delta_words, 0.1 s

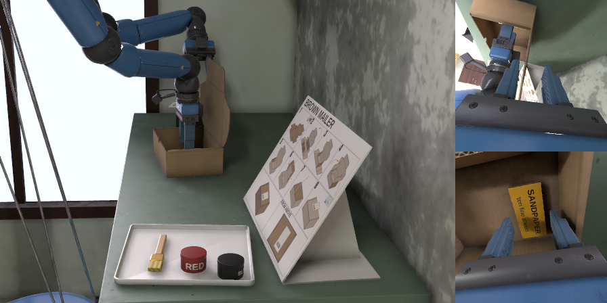R -110 547 1824, 0 100 0, -27 0 96, 59. L -71 378 1973, 15 73 -67, 96 4 26, 38. Base. Camera 593, 1 30 95, 100 -2 0

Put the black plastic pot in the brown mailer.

R right 2 up 49 near 18 cw 2 L up 1 near 1 tipaway 0 B500500500
